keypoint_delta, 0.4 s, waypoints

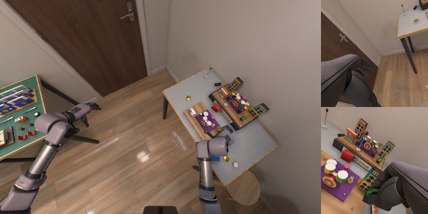R 352 759 102, 4 100 4, 87 -5 50, 2, tips 15 38 125, 21 55 126, 5 56 125, -12 43 56, -28 40 51. L -392 677 204, 0 100 0, -38 0 -93, 96, tips 15 12 123, 26 -105 124, 5 -106 125, -16 -106 122, -40 -102 103. Base. Head 0 69. Camera 1707, 0 93 36, 100 0 0

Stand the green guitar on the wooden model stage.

R500551501504500501496501497t502515494i499491497m500495498r500500500l500500500 Lt500500500i500500500m500500500 B500500500
